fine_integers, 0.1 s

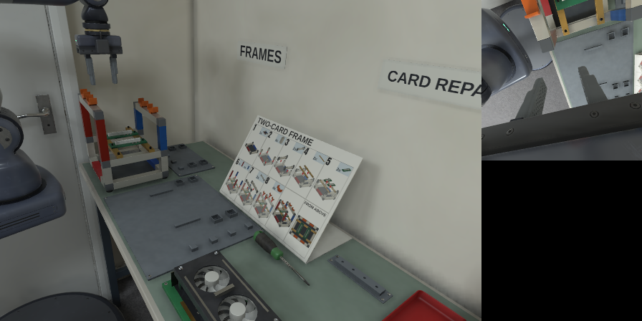R 334 -49 376, 0 1 -100, 98 -20 0, 49. Base. Camera -63 -953 547, 68 61 -41, 68 -73 5
33351,-4868,37631,-24359,-19799,-94,4898,0,0,0

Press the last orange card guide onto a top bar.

33335,-8485,39050,-24434,-19857,-55,8448,-1,0,0
